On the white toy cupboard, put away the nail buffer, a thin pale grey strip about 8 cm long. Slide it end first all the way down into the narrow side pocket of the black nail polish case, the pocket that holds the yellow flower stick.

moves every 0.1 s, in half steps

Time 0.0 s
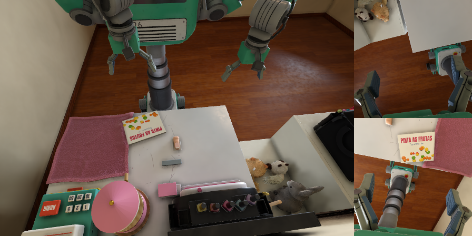C555 R463588359500600500400500490116e398498400 L559602367500600500400500490116e607520431

R498498502 L498496502
B500501497
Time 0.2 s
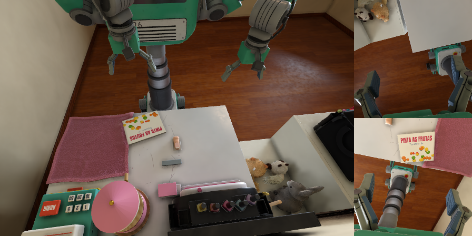C555 R463589359500600500400500490116e398498400 L559602367500600500400500491116e607520431

B498502489
B497504479
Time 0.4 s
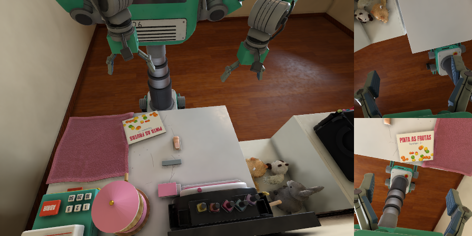C555 R462589360500600500400500492116e397498401 L558602365500600500400500493116e608520429

B495506468
B494508457
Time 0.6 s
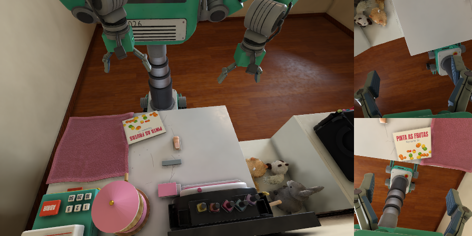C555 R458589362500600500400500497116e396498405 L554602362500600500400500498116e607520424

B493510447
B492512439
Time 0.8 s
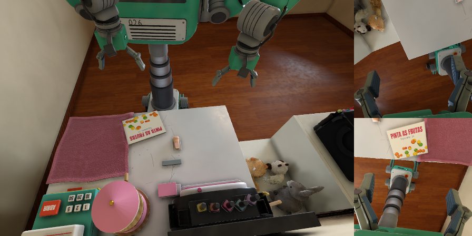C555 R452589365500600500400500506116e394498413 L548602357500600500400500506116e606520416

B491513432
B490514427
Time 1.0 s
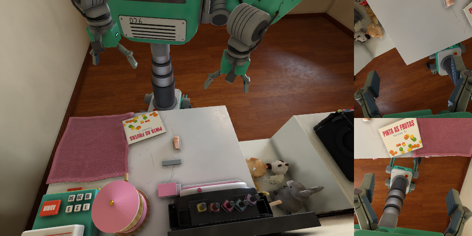C555 R445589369500600500401500516116e392498422 L540602352500600500401500516116e604520405

B490515422
B489516419
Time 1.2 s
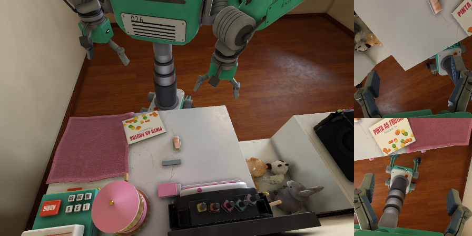C555 R438589375500600500404500527116e392498434 L530602347500600500404500527116e600520392

B489516418
B489516419
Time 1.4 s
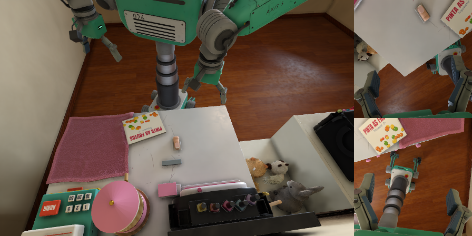C555 R431589382500600500408500539116e392498446 L519602344500600500408500539116e594520380

B490516421
B490515424
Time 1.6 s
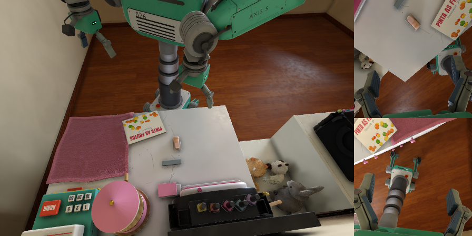C555 R425589390500600500413500549116e394498458 L508602341500600500413500549116e587520368

B490514428
B491512435
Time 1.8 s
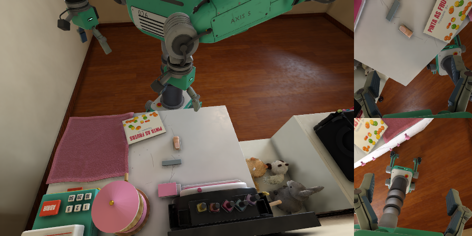C555 R421589397500600500418500558116e397498468 L499602340500600500418500558116e579520359

B492511442
B494509451
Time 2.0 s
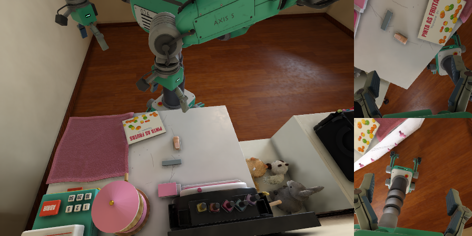C555 R418589403500600500423500564116e401498477 L491602340500600500423500564116e572520352

B495507461
B496505472
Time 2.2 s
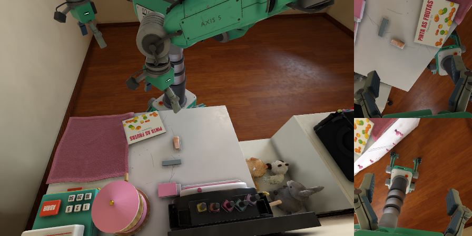C555 R416589407500600500427500568116e403498482 L486602340500600500427500568116e566520347

B497504483
B499502492
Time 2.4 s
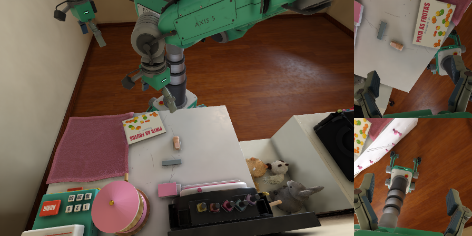C555 R416589409500600500428500570116e405498485 L484602341500600500428500570116e564520345

hold
hold
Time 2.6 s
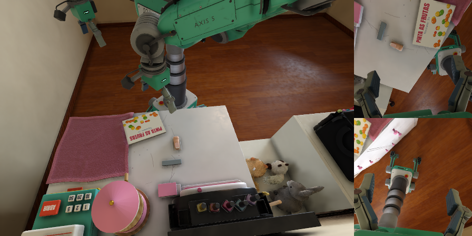C555 R416589409500600500428500570116e405498485 L484602340500600500429500570116e564520344

hold
hold
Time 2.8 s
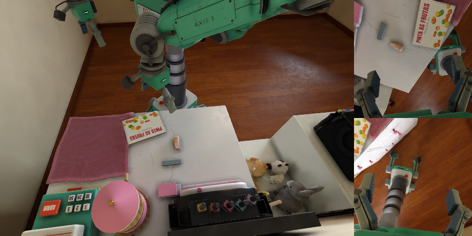C555 R416589409500600500428500570116e405498485 L484602340500600500428500570116e564520345

hold
L500498500500500500494
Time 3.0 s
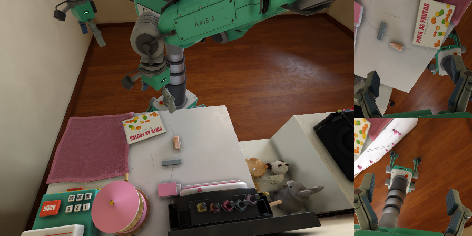C555 R416589409500600500428500570116e405498485 L484602340500600500428500570116e564520345

L501506494503504494500
L502518486506510489484
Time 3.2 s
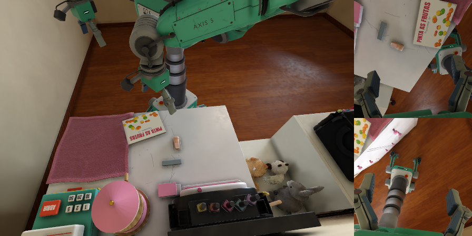C555 R416588409500600500428500570116e405498485 L484603339502600501430501571116e563520344

L502532476509516481500
L503540468510520477473
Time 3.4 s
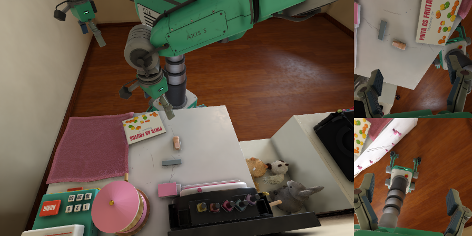C555 R416589409500600500428500570116e405498485 L484607336510599505435503576097e559522342

L504544464511522473500
L506544465511522473489
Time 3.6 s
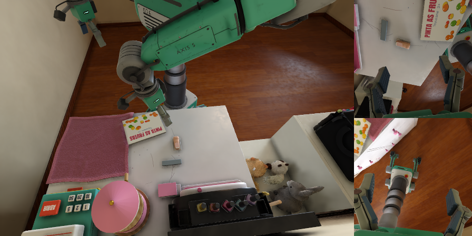C555 R416589409500600500428500570116e405498485 L485612332520598508441505581085e552524340

L504544462513522474500e431536474
L504544462513522474490e431540476
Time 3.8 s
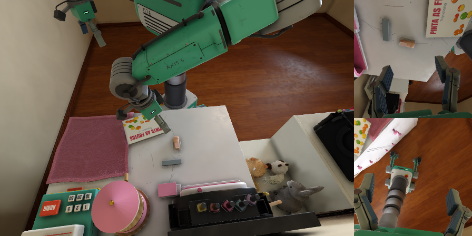C555 R416589409500600500428500570116e405498485 L485617328530595511449506586073e545527337

L504546462511524473500e428542480
L504546462511524473490
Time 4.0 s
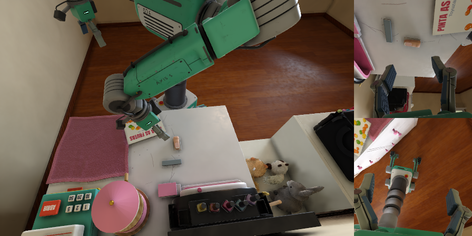C555 R416589408500600500428500570116e405498485 L486623323540591512457507590063e538531335

L504546462511522473500
L505546460511522473493
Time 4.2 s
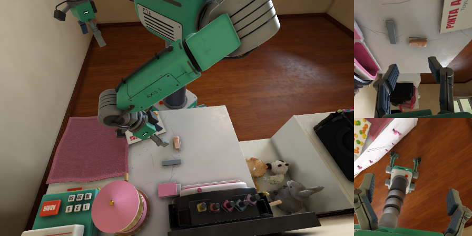C555 R416589409500600500428500570116e405498485 L486628319550586513465507593053e531536334

L505548460513524474500
L505548460513524474500
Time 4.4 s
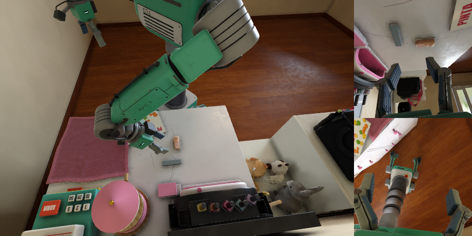C555 R416589409500600500428500570116e405498485 L487633314559580512474504596049e523541333

L505550460511522473500
L505550460508520475500
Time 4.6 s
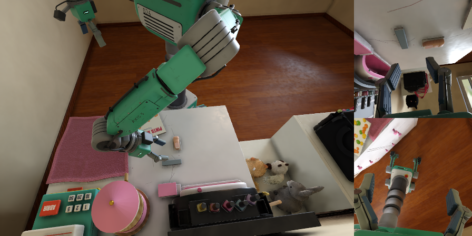C555 R416589409500600500428500570116e405498485 L487638311565575511480503598049e516548332

L505540468507516481500e454566498
L504528478506512487500
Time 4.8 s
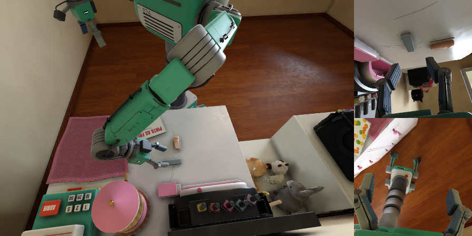C555 R416589408500600500428500570116e405497485 L487643307573568510487500599049e511555332

L502512490
hold
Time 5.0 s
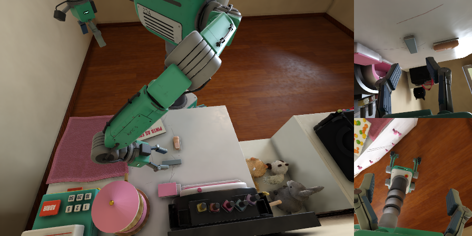C555 R416589408500600500428500570116e405497485 L487645305574567509488499599049e509558332

L502496502498502500500
L502496502
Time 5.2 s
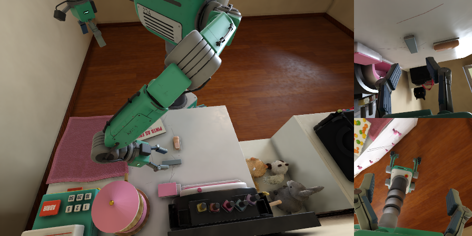C555 R416589409500600500428500570116e405497485 L488645306574567508489500599049e509558332

L500500502
L497514504
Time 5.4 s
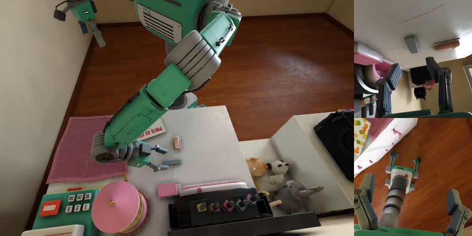C555 R416589409500600500428500570116e405497485 L487645305574567508489500599049e508558332

L495530507
L495536507
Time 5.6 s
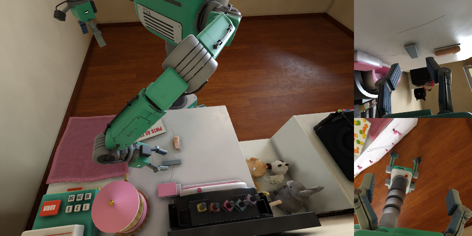C555 R416589409500600500428500570116e405497485 L487650306574567508489500599049e507560333

L495532505498500502500
L497526504
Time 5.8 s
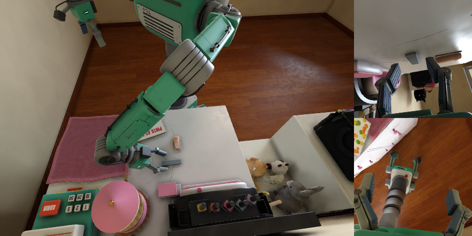C555 R416589409500600500428500570116e405497485 L486653306574567508489500599049e506563333

L500518502
L500510502
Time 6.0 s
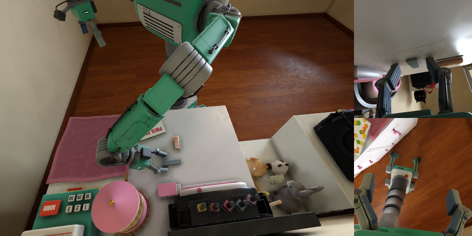C555 R416589409500600500428500570116e405497485 L486655306574567508489501599049e505564333

hold
hold
L500498502500500500467
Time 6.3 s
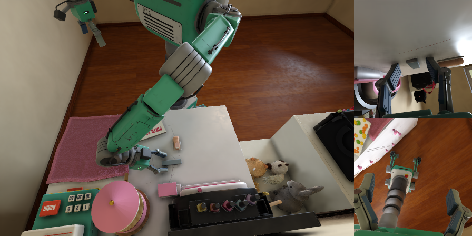C555 R416588409500600500428500570116e405497485 L486655306574567508489501599049e505565333

hold
hold
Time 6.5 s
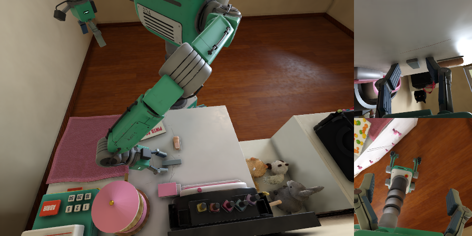C555 R416589409500600500428500570116e405497485 L486655306574567508489500599049e505565333

hold
hold
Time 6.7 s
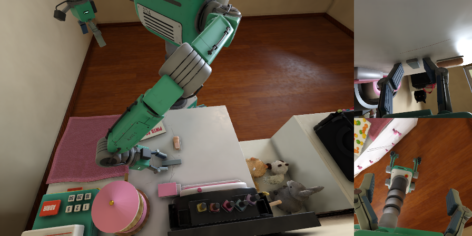C555 R416589409500600500428500570116e405497485 L486655306574567508489500599028e505565333

L502498502
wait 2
L504494503500500500495
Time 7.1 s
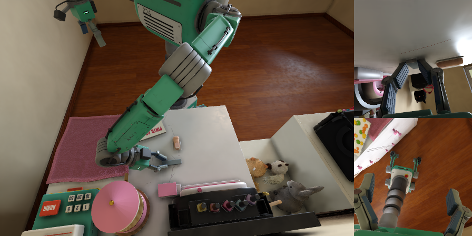C555 R416589409500600500428500570116e405497485 L486655306574567508489500599020e505565333

L506472501
L508450499e517472497
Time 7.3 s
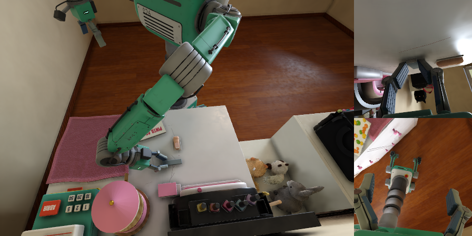C555 R416589408500600500428500570116e405497485 L487654306574567508489500599020e505564333

L509440497e521470495
L513448498
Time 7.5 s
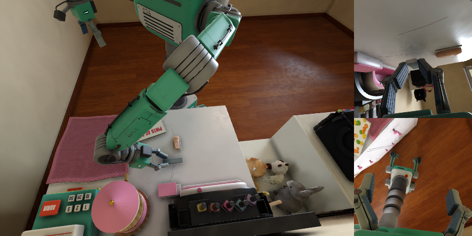C555 R416589409500600500428500570116e405497485 L488648305574567508489500599020e508559332

L508468499
hold
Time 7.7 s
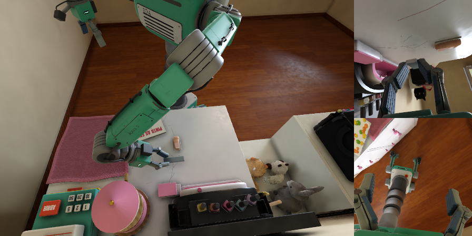C555 R416588409500600500428500570116e405497485 L489644305574567508489500599020e510557332

hold
hold
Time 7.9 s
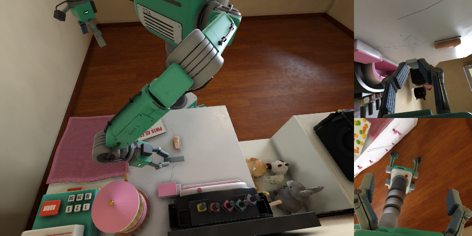C555 R416589409500600500428500570116e405497485 L489644305574567508489500599020e510557332

hold
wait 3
L501492506
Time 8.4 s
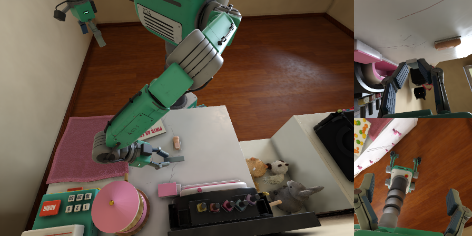C555 R416589409500600500428500570116e405497485 L489644305574567508489500599020e510557332

hold
hold
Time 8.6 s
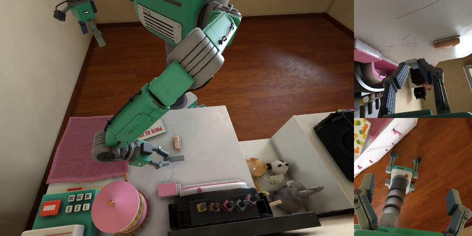C555 R416589409500600500428500570116e405497485 L489644305574567508489500599020e510556332

L500496502
hold
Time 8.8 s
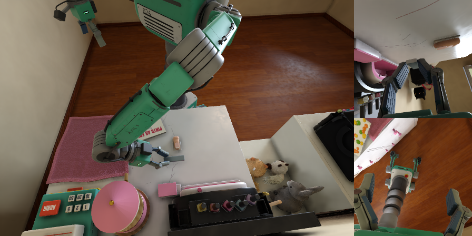C555 R416589409500600500428500570116e405497485 L489644305574567508489500599020e510556332

hold
L514492502499500506500
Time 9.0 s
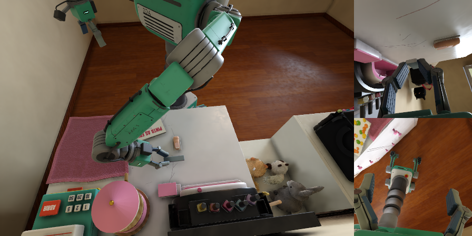C555 R416589409500600500428500570116e405497485 L489644305574567508489500599020e510556332

L531488499498500512500
L556482495496500522500
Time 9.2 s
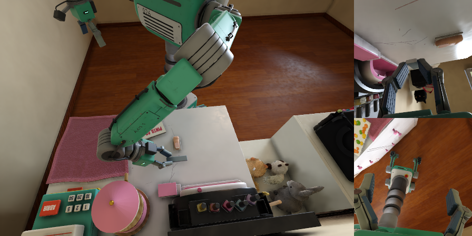C555 R416589409500600500428500570116e405497485 L493643305570571507489501599020e514553331

L574478492495500528500
L587474490496500534500e642454486
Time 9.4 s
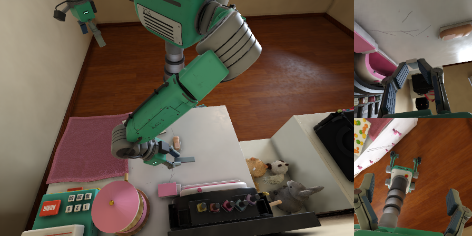C555 R416589409500600500428500570116e405497485 L501641304562579506490501599020e526547330

L591474491496500536500e657466494
L595474492496500536500e667480506
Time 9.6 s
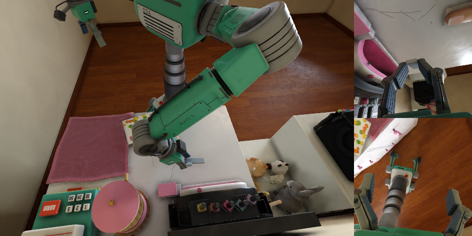C555 R416589408500600500428500570116e405497485 L511638303550586504489501599020e543543329

L595472492496500536500e669496519
L593470491496500536500e673516532
